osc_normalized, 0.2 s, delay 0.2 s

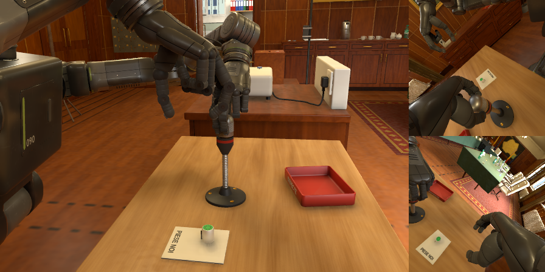R 460 -244 1073, 0 0 -100, 100 0 0, 50, tips 15 15 124, 24 79 125, 6 79 125, -10 40 66, -21 39 60. L 518 -1 976, 0 0 -100, 25 97 0, 33, tips 15 -22 125, 24 -70 126, 7 -70 126, -10 -40 66, -21 -39 60. Base. Camera 485 -734 1187, -2 95 -30, 100 1 -3

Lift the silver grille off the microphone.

[0.000, 0.000, 0.000, 0.000, 0.000, 0.000, -0.04, 0.000, 0.000, 0.000, 0.000, 0.000, 0.000, 0.000, 0.000, 0.000, 0.000, 0.000, 0.000, 0.000, 0.000, 0.000, 0.003, -0.003, 0.017, 0.000, 0.003, 0.128, 0.70, 0.024, -0.173, -0.088, -0.008, 0.090, -0.030, -0.004, 0.088, -0.041, 0.000, 0.000, -0.015, 0.002, 0.000, -0.009, 0.000, 0.000, 0.000]
